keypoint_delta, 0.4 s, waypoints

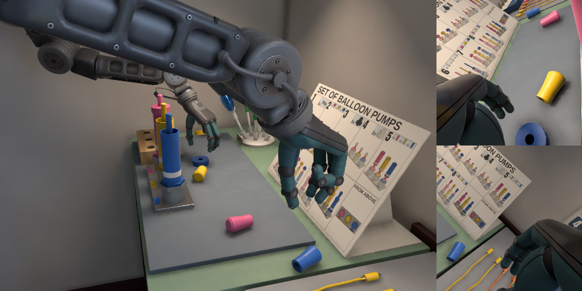R 120 275 473, -1 100 0, 86 1 52, 26, tips 15 26 125, 24 67 126, 6 68 125, -10 40 66. L -58 450 1091, 0 100 0, -81 0 58, 65, tips 15 -7 124, 24 -87 125, 6 -86 125, -10 -40 66. Base. Camera 1285, 0 38 92, 100 1 0

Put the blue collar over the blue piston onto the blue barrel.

R500500500503500502495500497t500500500i500500500m500500500r500500500 L502517501498500503506499498t500501500m500499500r500500500 B500500500
